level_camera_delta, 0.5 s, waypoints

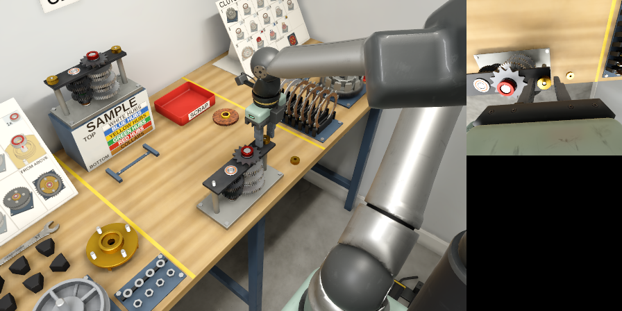R 62 683 766, 0 100 0, 66 0 75, 38. Base. Camera 816, -2 70 72, 100 3 0

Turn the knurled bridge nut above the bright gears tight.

R500500499500513500478
